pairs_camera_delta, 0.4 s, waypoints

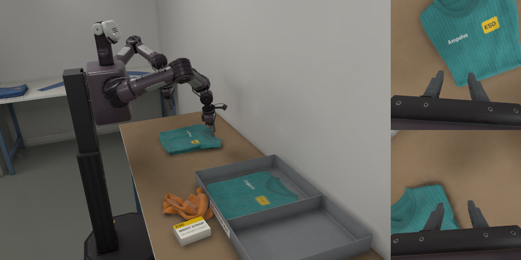R 98 12 1729, 19 88 44, -15 47 -87, 45. L -139 -147 1921, 21 87 44, -15 47 -87, 45. Base. Camera 1645, -5 -91 -40

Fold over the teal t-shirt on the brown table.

R: position x=+22 y=+31 z=+59 rotation rx=-4.0 ry=-22.1 rz=-10.6 | L: position x=-4 y=-2 z=+4 rotation rx=-6.0 ry=-23.8 rz=-12.2 | base forward=+0 left=+0 turn_left=+0.0
